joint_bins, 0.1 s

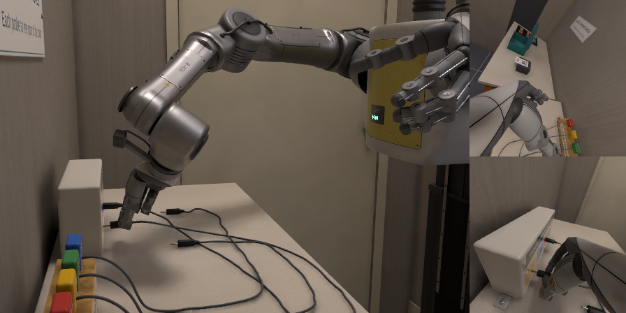R joints 103 1 -115 46 -87 90 -16, 691 58 911, 41 -3 -91, -6 -100 1, 0, tips 18 39 122, 19 62 123, 7 49 67, -11 47 60. L joints -44 85 74 144 -117 85 -19, 411 452 1185, 91 -19 -36, -4 -93 38, 104, tips 9 10 133, 25 -112 135, 7 -113 135, -11 -113 131. Torso joints 707. Camera 715 985 1206, -24 -95 -18, -97 24 0

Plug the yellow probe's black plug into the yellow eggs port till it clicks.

129 129 128 131 128 128 130 0 128 126 129 127 131 130 128 128 128 128 128 128 128 128 128 128 128 128 128 255 128 128 128 128 128 128 128 128 128 128 128 128 128
